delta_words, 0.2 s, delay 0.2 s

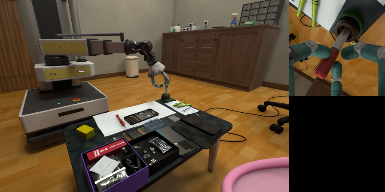R 122 234 795, 48 88 3, -47 22 86, 20, tips 0 -19 133, 14 8 131, -17 9 133. Camera 599, 0 35 94, 100 0 0

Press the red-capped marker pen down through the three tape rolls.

R tipaway 0 open 14t500494500i507504501m495503499
